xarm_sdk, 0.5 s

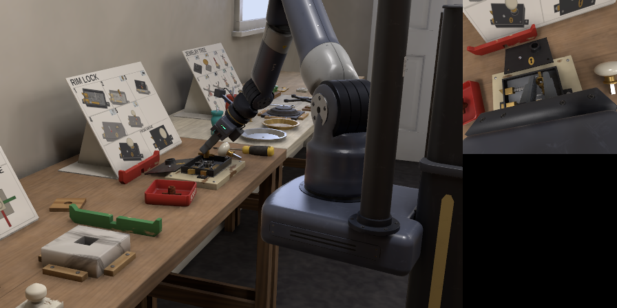R 539 -242 829, 65 12 -75, 20 -98 2, 17. Base. Camera -315 1121 1266, 47 -84 -27, -87 -50 2
arm.set_servo_cartesian([538.5, -242.2, 829.3, 178.5, -41.4, 12.6])
arm.set_gripper_position(128)
base.move(0.0, 0.0, 0.0)

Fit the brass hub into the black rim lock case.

arm.set_servo_cartesian([538.2, -242.1, 828.2, 178.9, -41.3, 12.2])
arm.set_gripper_position(3)
